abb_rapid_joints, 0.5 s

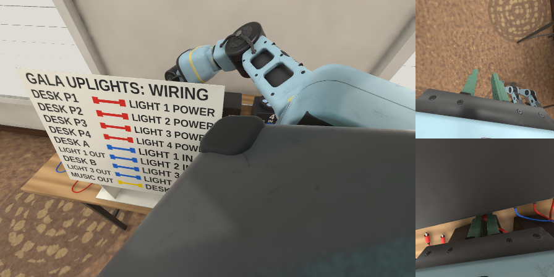R joints -58 130 44 62 -66 61 -109, 548 -516 53, -3 -3 -100, -93 -38 4, 11. L joints 86 125 -52 118 111 -76 -1, 285 570 332, 35 0 -94, -1 -100 0, 30. Torso joints 436. Base. Head -58 48. Camera 136 -66 566, 36 -57 -74, -85 -53 0
T_ROB_R: MoveAbsJ [-58.0,129.7,44.3,62.0,-65.5,61.3,-109.2], vmax, fine, tool0;
T_ROB_R: g_MoveTo 10.7;
T_ROB_L: MoveAbsJ [86.1,124.6,-51.9,118.1,110.5,-75.6,-0.8], vmax, fine, tool0;
T_ROB_L: g_MoveTo 30.3;
Set_torso [436.2];
Set_base [0.0,0.0,0.0];
Set_head [-57.9,48.0];

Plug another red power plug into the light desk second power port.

T_ROB_R: MoveAbsJ [-60.4,132.2,44.5,56.5,-62.2,59.4,-113.0], vmax, fine, tool0;
T_ROB_R: g_MoveTo 0.0;
T_ROB_L: MoveAbsJ [85.7,124.1,-51.2,117.8,110.5,-75.9,-0.4], vmax, fine, tool0;
Set_torso [435.1];
Set_base [0.3,0.1,0.1];
